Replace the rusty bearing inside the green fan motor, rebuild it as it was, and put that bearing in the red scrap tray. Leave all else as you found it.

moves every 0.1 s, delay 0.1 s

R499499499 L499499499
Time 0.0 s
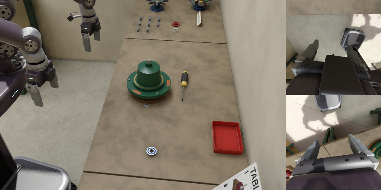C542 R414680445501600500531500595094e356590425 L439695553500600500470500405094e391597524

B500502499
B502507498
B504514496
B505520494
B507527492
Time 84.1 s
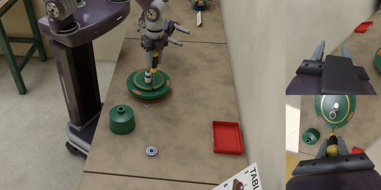C542 R514679493500600499596500527031e464580515 L551684548578507438449564443056e515613577

R506499503499555499500
R502503502499556500500
R500506501500551500500
R499507500500531500500
R499506500500511500500
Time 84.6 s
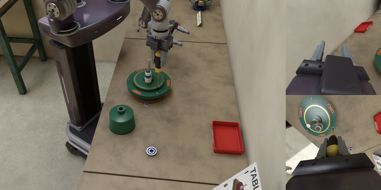C542 R517681494500600499576500435031e466582515 L551684548578507438449564443056e515613577

R499503501500502499500
hold
R498499500500500500500
hold
hold
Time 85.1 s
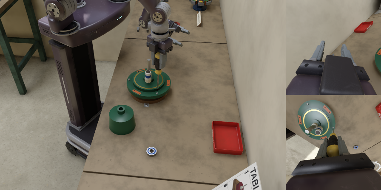C542 R517682494500600499573499432031e467583515 L551684548578506438449564443056e515613577

hold
R499501501
R498504500
R498507500500500499500
R498509500
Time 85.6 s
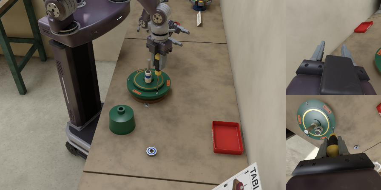C542 R517685493500600499573499432031e467584515 L551684548578507438449564443056e515613577

R499506501
hold
hold
hold
R499502500500476500500
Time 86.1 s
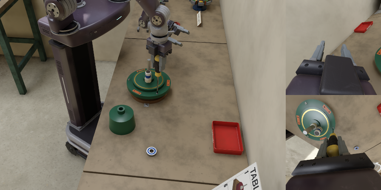C542 R517686493501600499573499432031e468584514 L551684548578506438449564443056e515613577

R498502501500452500500
R498502501500443500500
R498502501500442500500
R498501500500441500500
R498501500500443500500
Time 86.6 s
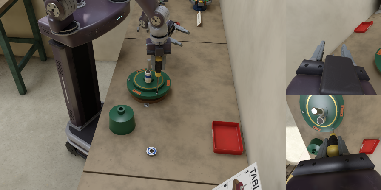C542 R517686494502600500597498526031e467584514 L551684548578506438449564443056e515613577

R498501500500443501500
R498501500500441501500
R498501500500442500500
R497502500499442500500
R498502500499441500500
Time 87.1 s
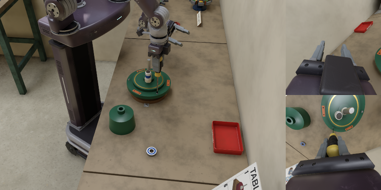C542 R517686494502600502522498597031e467584514 L551684548578506438449564443056e515613577

R498502500499442501500
R498502499499442501500
R498502499499443500500
R498502499499443500500
R498502499499442500500
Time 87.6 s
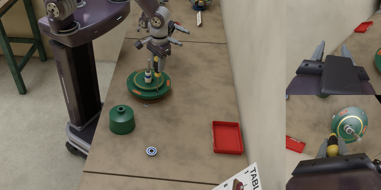C542 R517686493501600502424499565031e467585513 L551684548578506438449564443056e515613577

R499502499499441500500
R499502499499442500500
R499502500499442500500
R499502500499442500500
R499502500499442500500
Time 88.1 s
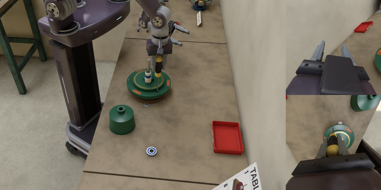C542 R517686493499600501407499462031e468585514 L551684548578506438449564443056e515613577

R499501500499446499500
R498498500500466500500
R499496499500492500500
R499495499499522500500
R498496500499546500500
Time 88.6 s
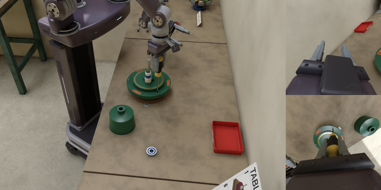C542 R517685493499600500427499432031e467584514 L552684548578507438449564443056e515613577

R498498501499556500500
R499499501500557501500
R499499501500557500500
R499499501500557500500
R499499501500557500500
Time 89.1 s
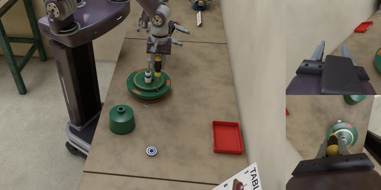C542 R517685493500600501405499531031e467584514 L551684548578507438449564443056e515613577

R499499501500558500500
R498499500500558500500
R498499501500558501500
R499499501500558501500
R499499501500557500500
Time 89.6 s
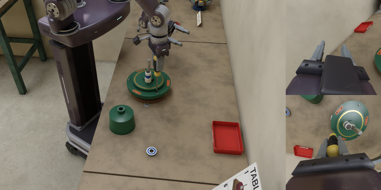C542 R516685493501600502484499599031e467584514 L551684548578507438449564443056e515613577

R499499501500557500500
R499499501500558500500
R500499501499558500500
R500499501500558500500
R500499500500558500500
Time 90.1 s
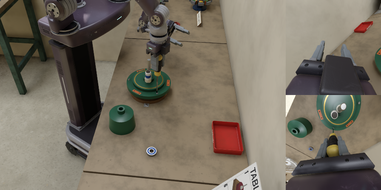C542 R517685494502600500580498560031e466583514 L551684548578507438449564443056e515613577

R499499500500557500500
R499499501500558500500
R499499501500557500500
R500499500500557500500
R500499500499554500500
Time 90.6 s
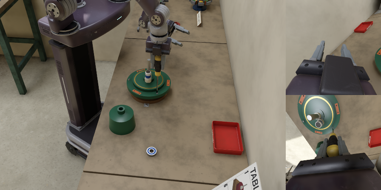C542 R517685494501600499590499457031e467584515 L551684548578507438449564443056e515613577

R499501500499534500500
R499504500500512500500
hold
hold
hold
R499501501500475500500
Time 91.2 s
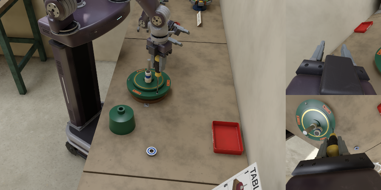C542 R517686493501600499573499432031e467584514 L551684548578506438449564443056e515613577

R499502501500451500500
R498502501500442500500
R498502501500442500500
R498502500500442500500
R498502500500442500500
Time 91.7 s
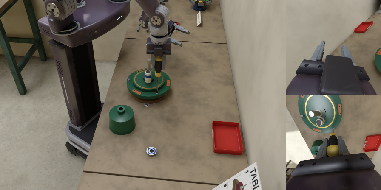C542 R517686494502600499599498514031e467584514 L551684548578506438449564443056e515613577

R498502500500441500500
R498502500500441500500
R498502500500442500500
R498502500499441500500
R498502500499441500500
